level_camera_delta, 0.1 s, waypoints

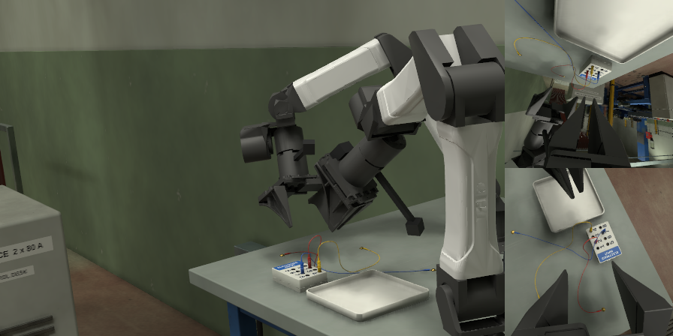R 70 396 1432, 4 88 -47, -94 -13 -32, 75. L 109 375 1316, -57 65 50, -68 -2 -74, 13. Camera 491, -2 20 98, 100 9 0

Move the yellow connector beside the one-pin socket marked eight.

R465520485497489497500 L500501500499501499500
